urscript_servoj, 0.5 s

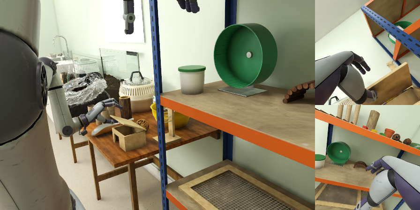R joints -71 -24 103 -59 89 75, 289 -233 1334, 37 23 -90, 91 -28 31, 106, tips 16 -12 136, 28 115 137, 5 116 138, -18 116 134. L joints 52 37 137 -62 -99 -16, 471 464 905, 92 -9 -38, -38 5 -93, 58, tips 16 -14 136, 26 -88 138, 5 -89 138, -15 -89 134. Camera -8 -684 1314, 51 81 -29, 84 -54 -6
servoj([-1.2399, -0.4141, 1.7959, -1.0246, 1.5536, 1.3091]) # right
rq_move(0) # right
set_thumb([0.016, -0.012, 0.136]) # right
set_index([0.028, 0.115, 0.137]) # right
set_middle([0.005, 0.116, 0.138]) # right
set_ring([-0.018, 0.116, 0.134]) # right
servoj([0.9066, 0.6464, 2.3929, -1.0795, -1.7289, -0.2709]) # left
rq_move(115) # left
set_thumb([0.016, -0.014, 0.136]) # left
set_index([0.026, -0.088, 0.138]) # left
set_middle([0.005, -0.089, 0.138]) # left
set_ring([-0.015, -0.089, 0.134]) # left

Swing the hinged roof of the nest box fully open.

servoj([-1.2390, -0.4146, 1.7961, -1.0241, 1.5522, 1.3088]) # right
servoj([0.7164, 0.4906, 2.2862, -0.8700, -1.4295, -0.0826]) # left
rq_move(116) # left
set_thumb([0.016, -0.014, 0.137]) # left
